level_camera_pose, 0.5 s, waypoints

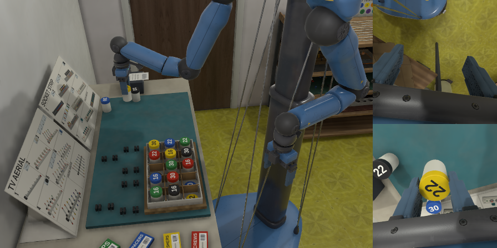R -311 884 1393, 0 100 0, -5 0 -100, 43. L 297 925 875, 0 100 0, 54 0 -84, 94. Base. Camera 1042, -2 62 78, 100 3 0
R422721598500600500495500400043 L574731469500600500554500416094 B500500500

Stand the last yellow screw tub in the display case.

R446721555500600500528500404032
